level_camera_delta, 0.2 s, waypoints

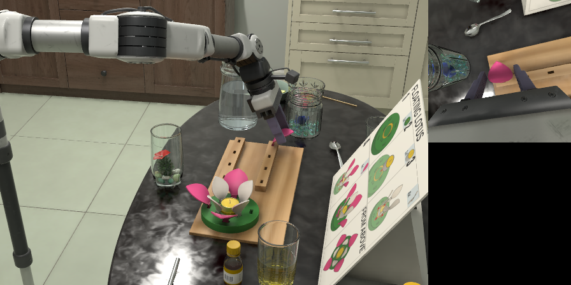R 167 681 1297, 42 90 -10, -23 0 -97, 59. Camera 742, 0 48 88, 100 0 0

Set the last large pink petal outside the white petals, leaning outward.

R500500500500500500483
